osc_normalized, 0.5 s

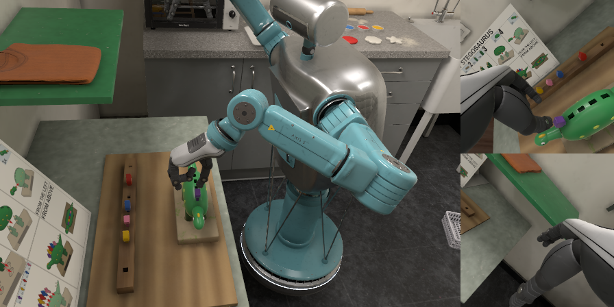R 460 -155 348, 0 0 -100, 100 0 0, 96, tips 15 -12 123, 21 106 124, 4 106 125. L 546 355 170, -1 -3 -100, -100 3 1, 17, tips 15 -24 124, 15 -69 126, 7 -43 73. Base. Camera 643 907 720, -24 -73 -63, -97 25 8

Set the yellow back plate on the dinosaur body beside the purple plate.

[0.000, 0.000, 0.000, 0.000, 0.000, 0.000, -1.00, 0.000, 0.000, 0.000, 0.000, 0.000, 0.000, 0.000, 0.000, 0.000, 0.597, 0.099, -0.204, 0.018, -0.011, 0.011, 0.65, 0.000, 0.000, 0.000, 0.000, 0.000, 0.000, 0.000, 0.000, 0.000, 0.000, 0.000, 0.000]
